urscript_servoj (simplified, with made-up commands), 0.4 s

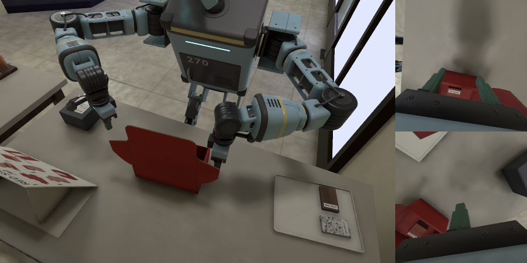R joints 122 52 -97 108 -89 86 -96, 491 -265 135, 0 -1 -100, -48 -88 1, 0. L joints 114 38 -90 107 -93 89 -18, 484 158 118, 0 0 -100, 100 6 0, 72. Torso joints 399. Base. Camera 937 205 778, -63 -18 -76, -32 95 4
right: servoj([2.1322, 0.9141, -1.6975, 1.8823, -1.5488, 1.5044, -1.6804])
right: rq_move(255)
left: servoj([1.9976, 0.6621, -1.5788, 1.8632, -1.6192, 1.5495, -0.3087])
left: rq_move(87)
set_torso([0.399])
set_base([0.000, 0.000, 0.0000])

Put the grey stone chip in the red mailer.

right: servoj([2.1331, 0.9137, -1.6973, 1.8823, -1.5484, 1.5056, -1.6801])
right: rq_move(254)
left: servoj([1.9933, 0.9122, -1.5694, 1.9111, -1.6158, 1.5471, -0.5029])
set_base([0.000, 0.000, 0.0002])
